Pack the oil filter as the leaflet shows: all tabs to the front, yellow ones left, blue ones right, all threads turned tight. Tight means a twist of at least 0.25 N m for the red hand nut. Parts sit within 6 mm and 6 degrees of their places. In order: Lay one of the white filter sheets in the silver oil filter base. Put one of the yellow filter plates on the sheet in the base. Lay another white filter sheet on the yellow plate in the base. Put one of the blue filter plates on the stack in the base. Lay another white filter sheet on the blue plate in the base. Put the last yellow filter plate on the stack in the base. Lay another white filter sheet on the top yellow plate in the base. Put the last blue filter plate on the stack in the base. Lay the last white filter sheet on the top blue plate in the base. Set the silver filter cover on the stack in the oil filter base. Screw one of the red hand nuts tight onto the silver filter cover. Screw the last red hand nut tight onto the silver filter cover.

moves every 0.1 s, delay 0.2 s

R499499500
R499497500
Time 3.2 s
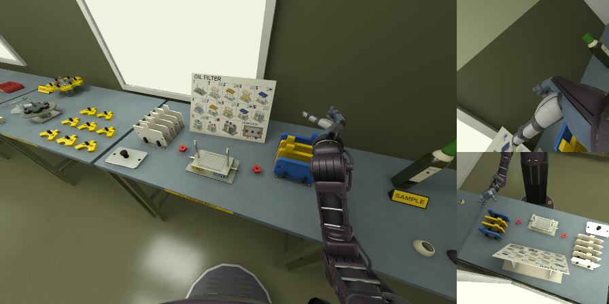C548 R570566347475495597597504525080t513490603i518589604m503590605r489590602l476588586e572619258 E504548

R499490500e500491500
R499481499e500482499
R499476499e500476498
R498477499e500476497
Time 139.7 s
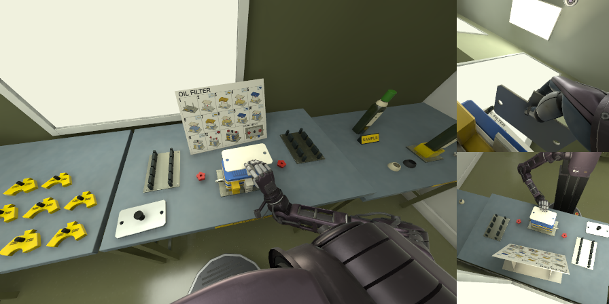C550 R518610323446496584483403485000t512534604i517544606m501542604r490542601l477540591e596599264 E480550

hold
R499501500499500500500
R499502500497500501500
R499504500494500502500
R499505499493499503500
R499506499494499503500
R499508499496499502500
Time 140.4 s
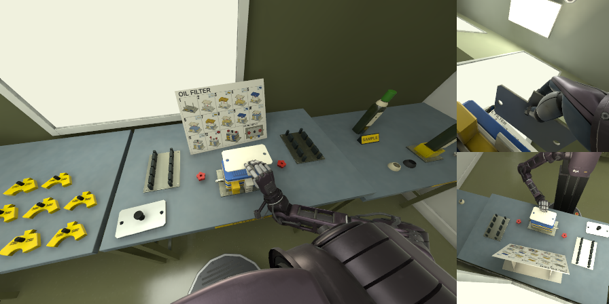C550 R518611323446500584485402490000t512534604i517544606m501542604r490542601l477540591e596599263 E480550

R498509500498500501500
R498509500t501538475r500499500
R498509501
R499508501
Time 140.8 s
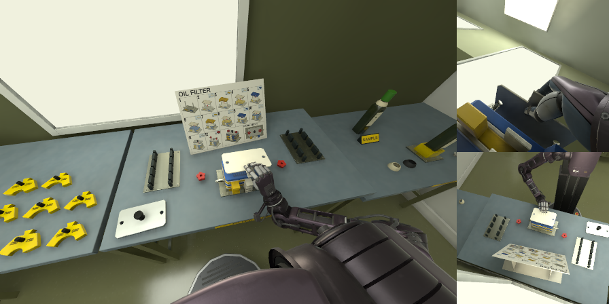C550 R518614323445502584488401495000t512534604i517544606m501542604r489542601l477540591e595601263 E480550

R499505501
hold
hold
R499500500
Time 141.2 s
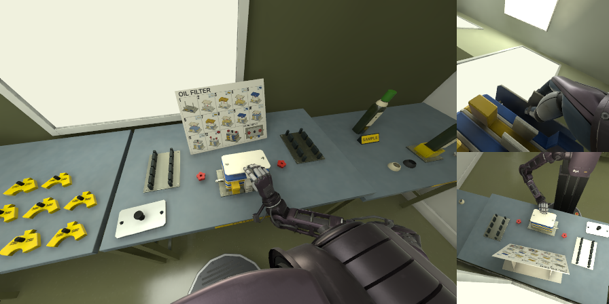C550 R518617323445502584488401495000t512534604i517544606m501543604r489542602l476540591e594602263 E480550

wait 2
R499501500497500500500
R499502499494500499500
R499503499493500499500
R499503499494500499500t500537475i498471482r500498499l502498499
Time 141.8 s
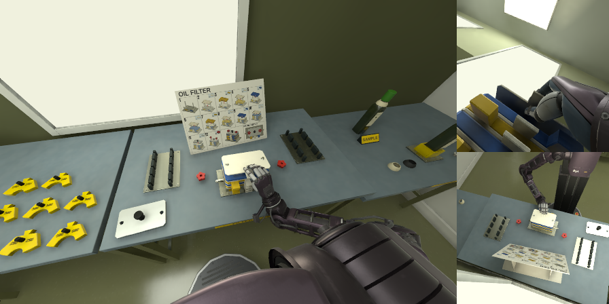C550 R518617323445505584488401498000t512534604i517544606m501543604r489542602l476540591e595602262 E480550

hold
hold
hold
Rt499521491i499485493m502495498r500499500l501499500
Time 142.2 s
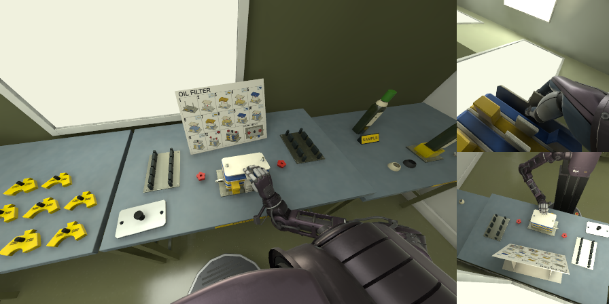C550 R518618323445510583487401504000t511533604i517544606m501542604r489541602l476540591e595601262 E480550

Rt501500500i500500501m500499500r501500500l501500500
Rt500498500i500502500m499502500r500502500l500501500
Rt499497499i500505500m499504499r500505500l500503500
Rt499492499i500511500m499509499r499512500l498514501
Rt500493499i500512499m500510500l499512501
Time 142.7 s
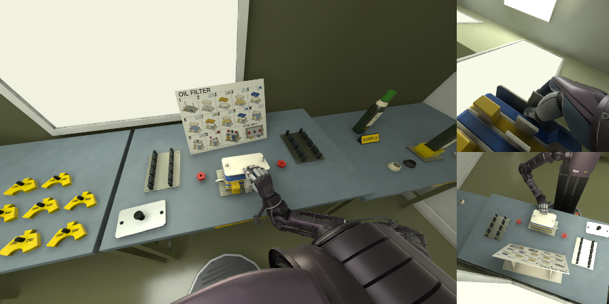C550 R518618323445510583487401504002t512530605i517545606m501543604r489542602l477540591e595601262 E480550

Rt500492500i500512499m501507501l500511500
Rt500492501i500503498l500506500
Rt500492502i500499500m502501501r501501500l501504500
R499502501t500492502l501502500
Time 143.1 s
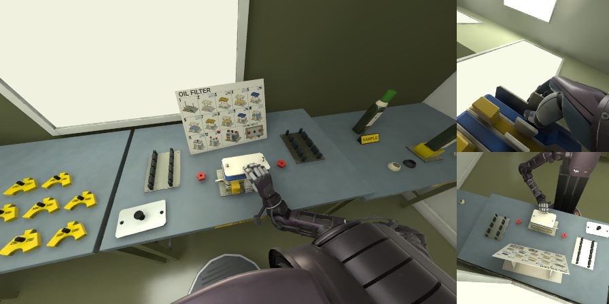C550 R518618323445510583487401503015t512527603i517557606m501553604r488553602l476553592e596601262 E480550

Rt500492501i500498500
Rt500491501
R499503500
R499503498
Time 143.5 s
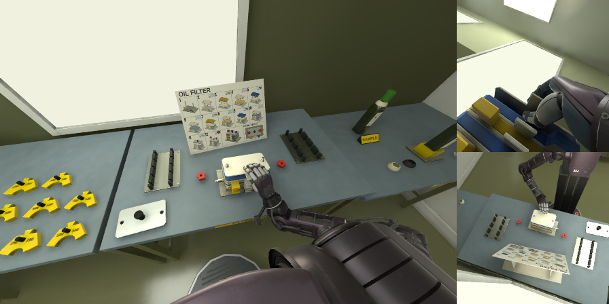C550 R518618323445510583487401503015t513526604i517554605m503554605r489554602l477556592e596601262 E480550

R500505493t500490502
R501507486
R503508480
R503507475500500499500t500489502
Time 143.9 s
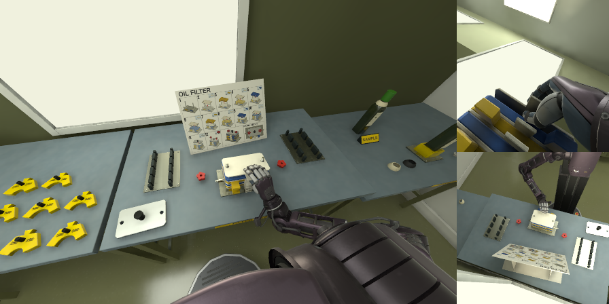C550 R519619320445510583487401503015t513526604i517554605m503554605r489554602l477556592e596600261 E480550

R503498478502500498500t499492501
R500485485504500496500
R495470500505500493500t500501500
R489458514505500489500t500506499
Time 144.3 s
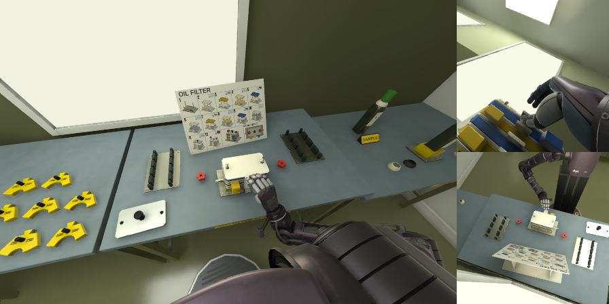C550 R520618312446510584484401501025t512516606i517554605m503554605r489554602l477556592e598598258 E480550

R481456524502501487500t500508499
R473462527497501486500
R466476525491501487500
R462491522487500489500t497508499
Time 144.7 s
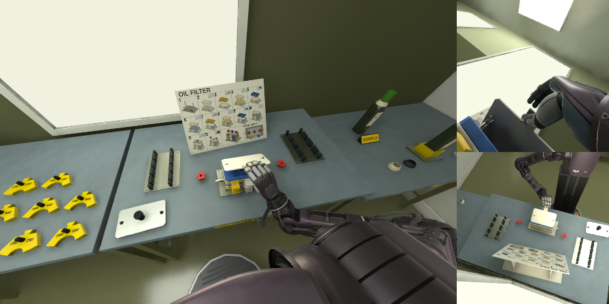C550 R514603319449517584469405500024t516517605i517554605m503554605r489554602l477556592e602590264 E480550

R459505517484498491500t495509499
R457517510481495492500t498504499
R453522503481493494500t500501500
R449525498481491494500
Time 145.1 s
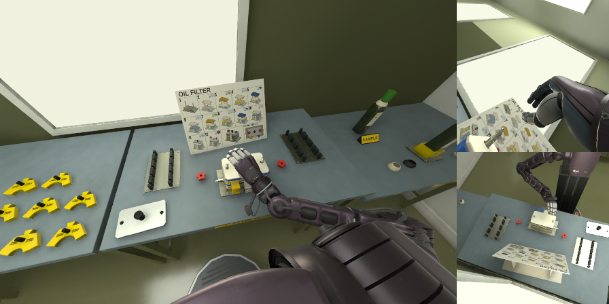C550 R499604326451540578457412517016t512525604i517554605m503554605r489554602l477556592e595600267 E480550

R446525493482489493500
R444524490483487493500e466507540
R444523486484486492500e463504541
R443522482486486491500e459502540
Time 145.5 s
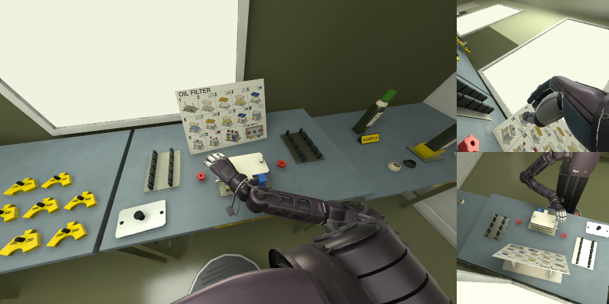C550 R479614323446560559446421530016t512525605i517554605m503554605r489554602l477556592e582606279 E480550

R444520479488486490500e456500538
R444518476489485489500e453497538
R443517473491484488500e449493537
R445514471492484487500
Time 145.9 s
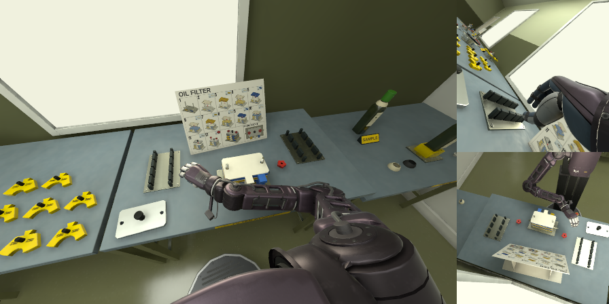C550 R458622315445575537432434531016t512525605i517554605m503554605r489554602l477556592e565607293 E480550

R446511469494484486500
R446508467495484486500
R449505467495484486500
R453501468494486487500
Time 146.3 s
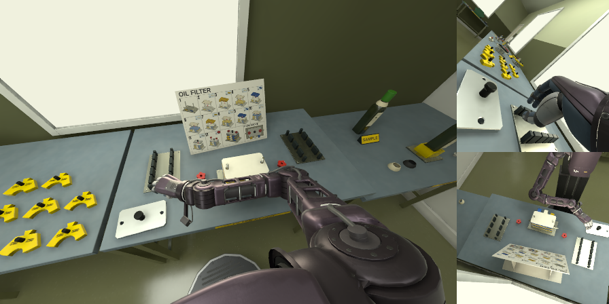C550 R437627303453586519416450520016t512525605i517554605m503554605r489554602l477556592e543603305 E480550

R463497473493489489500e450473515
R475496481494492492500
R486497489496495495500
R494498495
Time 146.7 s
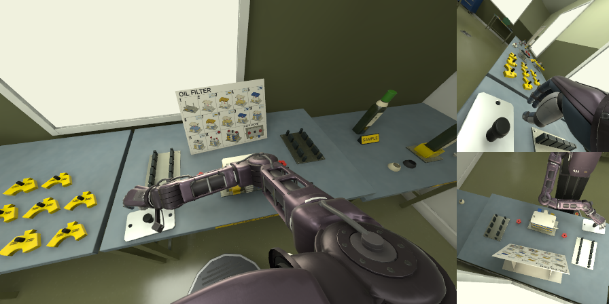C550 R423627293464593506407464509016t512525605i517554605m503554605r489554602l477556592e524593311 E480550

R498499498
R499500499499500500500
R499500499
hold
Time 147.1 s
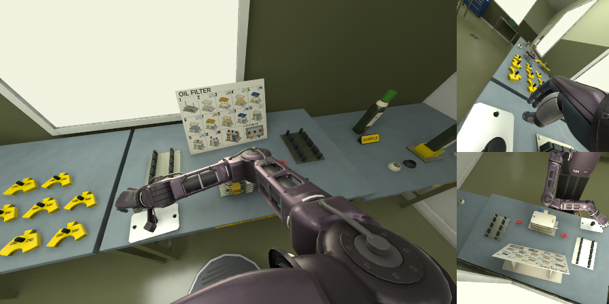C550 R421627291466594503406466508016t512525605i517554605m503554605r489554602l477556592e521592311 E480550

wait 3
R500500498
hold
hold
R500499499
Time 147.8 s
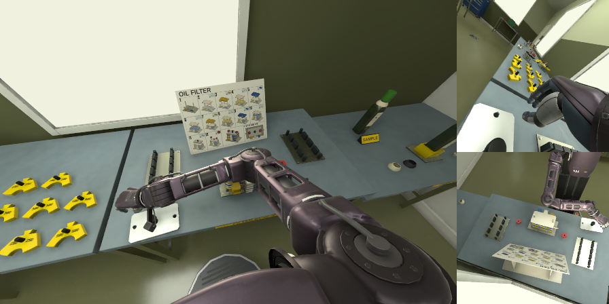C550 R421627291466594503406466508016t512525605i517554605m503554605r489554602l477556592e522592311 E480550

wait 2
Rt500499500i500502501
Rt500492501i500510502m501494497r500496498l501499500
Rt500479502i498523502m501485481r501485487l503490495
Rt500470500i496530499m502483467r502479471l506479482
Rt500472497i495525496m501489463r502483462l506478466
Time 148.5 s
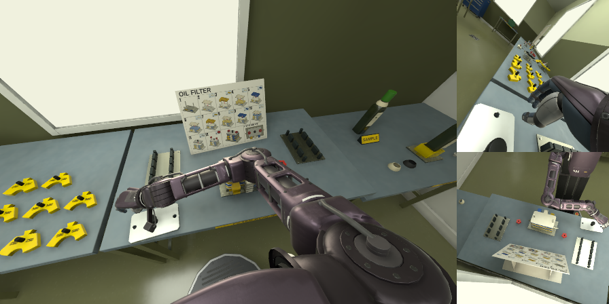C550 R422627291466594503406466508025t512518606i517564607m504547600r489549599l478553591e522592311 E480550

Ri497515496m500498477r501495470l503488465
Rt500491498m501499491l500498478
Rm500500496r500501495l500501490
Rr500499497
